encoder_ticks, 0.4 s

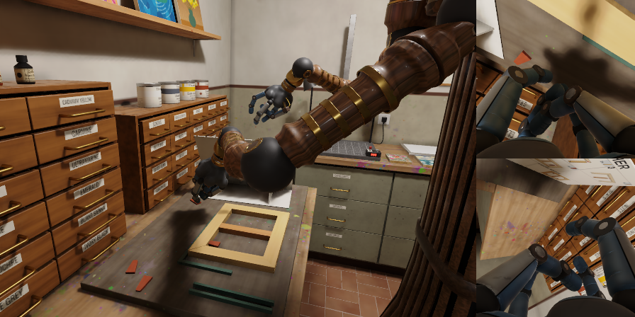R joints 86 64 -95 142 34 -91 64, 586 -392 1207, 59 -17 -79, 76 -22 61, 6, tips 0 34 122, 35 0 179, 0 60 179, -35 0 179. L joints 24 52 -92 89 30 -71 51, 739 -62 950, 44 -13 -89, -83 31 -46, 0, tips 0 -33 118, 20 0 178, 0 5 157, -15 0 179. Torso joints 545. Base. Camera 331 886 1423, 26 -92 -29, -96 -27 2
3032,2781,965,3662,2438,1008,2778,6,0,34,122,35,0,179,0,60,179,-35,0,179,2316,2636,1002,3060,2384,1245,2631,0,0,-33,118,20,0,178,0,5,157,-15,0,179,545,0,0,2048

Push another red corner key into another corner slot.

3032,2781,965,3664,2438,1007,2778,6,0,34,121,35,0,178,0,60,179,-35,1,178,2176,2681,1062,2884,2473,1350,2528,0,0,-34,120,20,0,178,0,15,149,-14,0,179,545,0,0,2048
